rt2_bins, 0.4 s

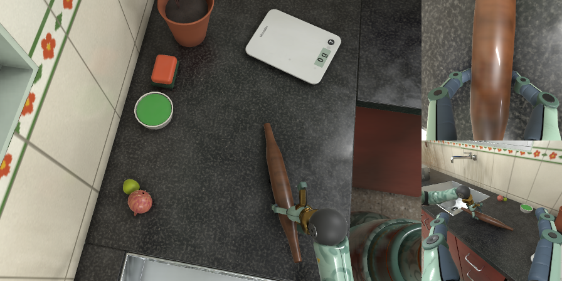R 331 -68 1179, 18 98 -7, 97 -16 17, 83, tips 0 -50 96, 0 49 97. L 348 298 891, 47 1 -88, -48 -84 -27, 32, tips 0 22 96, 0 -22 96. Camera 296 502 1733, 31 -17 -93, -57 -82 -4

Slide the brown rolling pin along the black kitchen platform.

0 128 128 128 128 128 128 0 128 128 128 128 128 128 106 89 120 123 130 121 202 128 128 128 128 128 128
